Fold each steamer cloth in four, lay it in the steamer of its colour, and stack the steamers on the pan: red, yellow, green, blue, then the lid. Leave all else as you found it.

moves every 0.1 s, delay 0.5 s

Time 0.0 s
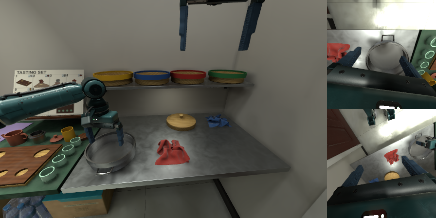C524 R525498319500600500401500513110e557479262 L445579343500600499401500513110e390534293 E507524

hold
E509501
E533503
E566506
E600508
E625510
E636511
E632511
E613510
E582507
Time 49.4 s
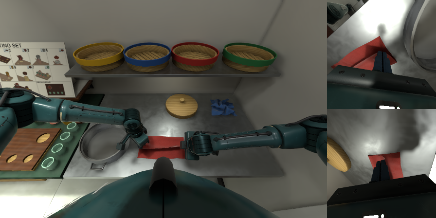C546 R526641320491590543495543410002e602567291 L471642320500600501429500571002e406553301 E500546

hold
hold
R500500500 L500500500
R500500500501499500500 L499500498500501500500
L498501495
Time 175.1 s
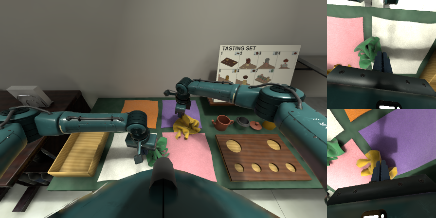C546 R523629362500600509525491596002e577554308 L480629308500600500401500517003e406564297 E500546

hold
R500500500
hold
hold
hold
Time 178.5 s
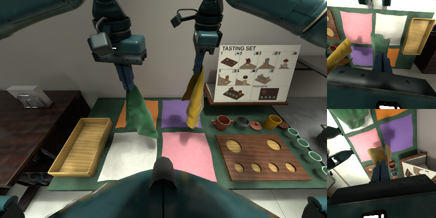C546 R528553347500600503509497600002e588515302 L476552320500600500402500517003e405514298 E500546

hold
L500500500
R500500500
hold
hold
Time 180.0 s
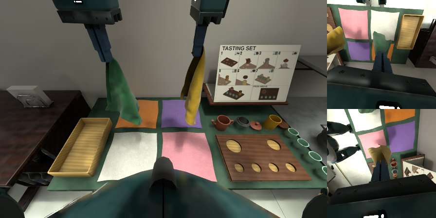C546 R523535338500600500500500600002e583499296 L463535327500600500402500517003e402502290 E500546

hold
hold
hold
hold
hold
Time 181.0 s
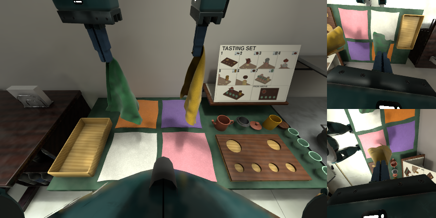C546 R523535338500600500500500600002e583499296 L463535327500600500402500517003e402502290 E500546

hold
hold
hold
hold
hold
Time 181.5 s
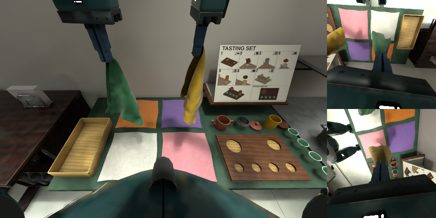C546 R523535338500600500500500600002e583499296 L463535327500600500402500517003e402502290 E500546

hold
hold
hold
hold
hold
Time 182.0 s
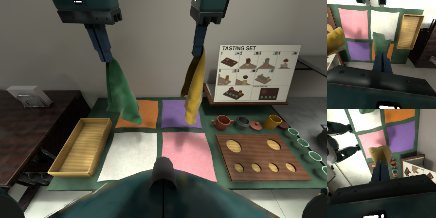C546 R523535338500600500500500600002e583499296 L463535327500600500402500517003e402502290 E500546

hold
hold
hold
hold
hold
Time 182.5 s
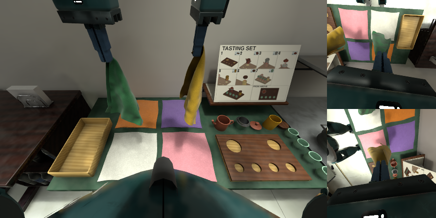C546 R523535338500600500500500600002e583499296 L463535327500600500402500517003e402502290 E500546

hold
hold
hold
hold
hold
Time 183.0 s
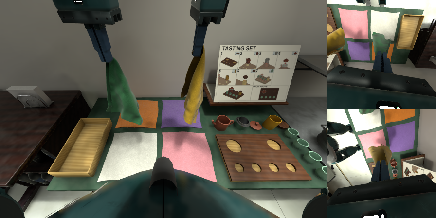C546 R523535338500600500500500600002e583499296 L463535327500600500402500517003e402502290 E500546

hold
hold
B500498500
B500496500
B500495500
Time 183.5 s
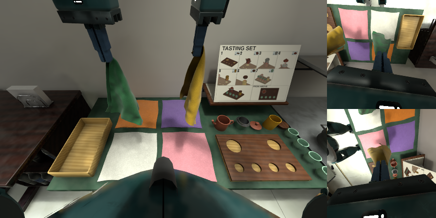C546 R523535338500600500500500600002e583499296 L463535327500600500402500517003e402502290 E500546

B500495500
B500494500
B499492500
B499490500
B500489500
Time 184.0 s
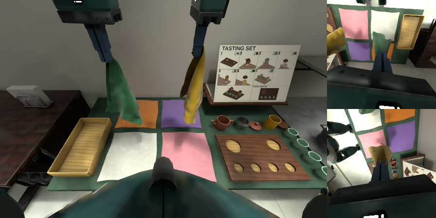C546 R523535338500600500500500600002e584499296 L463535327500600500402500517003e402502290 E500546

B500489500
B500488501
B499486501
B499484500
B499484500
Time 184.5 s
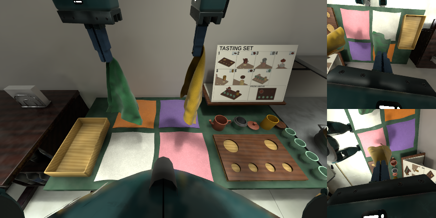C546 R523535338500600500500500600002e584499296 L463535327500600500402500517003e402502290 E500546

B500483500
B500482500
R500500500 B500480500
B499479501
B499478501
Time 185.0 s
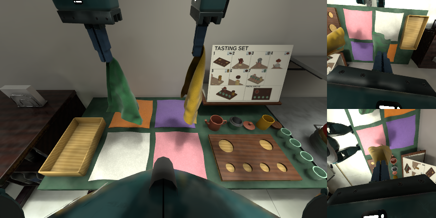C546 R523535338500600500500500600002e584499296 L463535327500600500402500517003e402502290 E500546

B499477500
B499477500
B499476500
B499474501
B499473501
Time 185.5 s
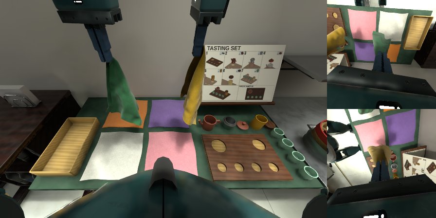C546 R523535338500600500500500600002e584499296 L463535327500600500402500517003e402502290 E500546

B499472501
B499471500
B499470500
B499470500
B499469501
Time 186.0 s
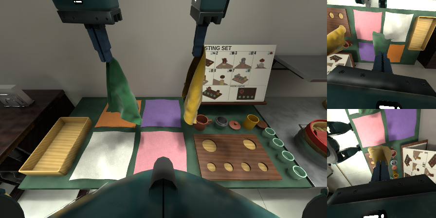C546 R523535338500600500500500600002e584499296 L463535327500600500402500517003e402502290 E500546

B499468501
B499467501
B499466500
B499466500
B499465500
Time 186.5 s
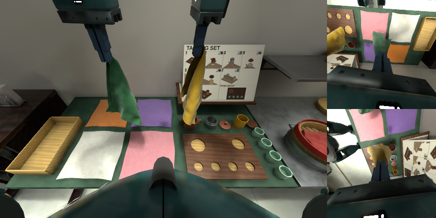C546 R523535338500600500500500600002e585499296 L463535327500600500402500517003e403502290 E500546

B499464501
B499463501
B499462501
B498462500
B498462500
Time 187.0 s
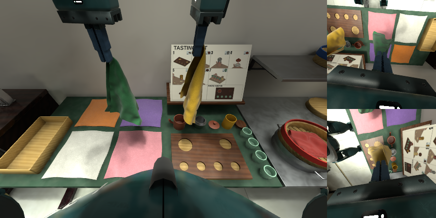C546 R523535338500600500500500600002e584499296 L463535327500600500402500517003e402502290 E500546

B499461501
B499461501
B499460501
B498459500
B499459501
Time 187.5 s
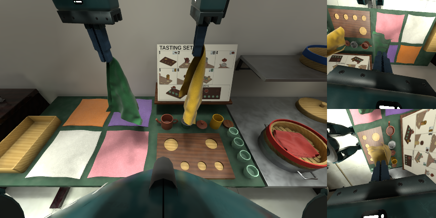C546 R523535338500600500500500600002e585499296 L463535327500600500402500517003e404502290 E500546

B499458501
B499458501
B498458500
B498458500
B498458501
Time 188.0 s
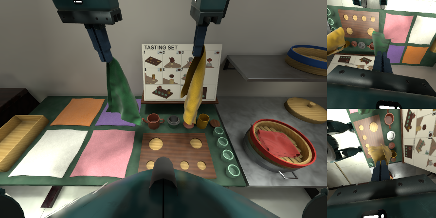C546 R523535338500600500500500600002e584499296 L463535327500600500402500517003e402502290 E500546

B499457501
B499457501
B499457501
B498457501
B498456500
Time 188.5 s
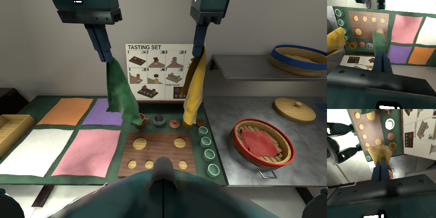C546 R523535338500600500500500600002e584499296 L463535327500600500402500517003e402502290 E500546

B499456500
B499456501
B499457501
B498457501
B498457501
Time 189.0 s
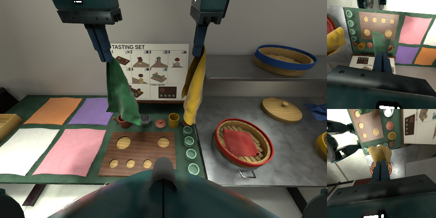C546 R523535338500600500500500600002e584499296 L463535327500600500402500517003e402502290 E500546

B498456501
B499457500
B499457500
B499457501
B498458501
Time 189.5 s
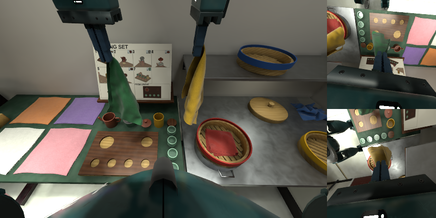C546 R523535338500600500500500600002e584499296 L463535327500600500402500517003e402502290 E500546

L500500500 B498458501
B499458500
B499458501
B499458501
B498459501
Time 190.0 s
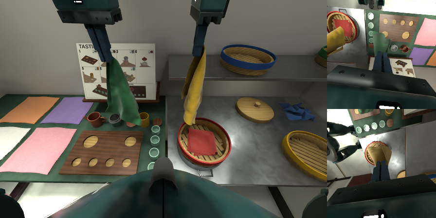C546 R523535338500600500500500600002e584499296 L463535327500600500402500517003e402502290 E500546

B499460500
B499460500
B499461501
B498461501
B498462501
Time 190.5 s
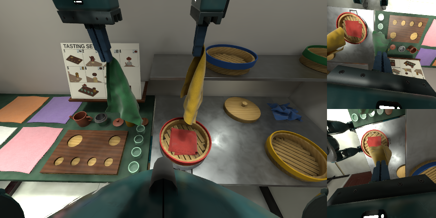C546 R523535338500600500500500600002e583499296 L463535327500600500402500517003e402502290 E500546

B499463500
B499463500
B499464501
B499464501
B499465501
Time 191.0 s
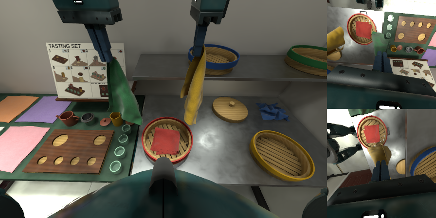C546 R523535338500600500500500600002e584499296 L463535327500600500402500517003e402502290 E500546

B499465500
B499466500
B499468500
B499469501
B499469501
